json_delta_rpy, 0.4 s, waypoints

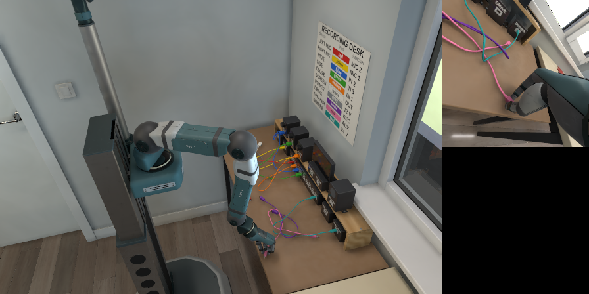R 422 -200 16, -3 -7 -100, 91 -42 1, 1, tips 17 35 125, 16 57 126, 6 44 67. Base. Camera 164 -1003 1219, 11 79 -60, 97 -21 -9

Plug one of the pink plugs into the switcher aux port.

{"arm": {"position": {"x": -0.5, "y": 2.3, "z": -2.6}, "rotation": {"roll": -8.9, "pitch": 4.4, "yaw": 13.5}, "grip": 0.00, "thumb": {"thumb_x": -2.4, "thumb_y": 7.1, "thumb_z": -2.0}, "index": {"index_x": 1.0, "index_y": -6.9, "index_z": -2.1}, "middle": {"middle_x": 0.0, "middle_y": 0.4, "middle_z": -0.6}}}
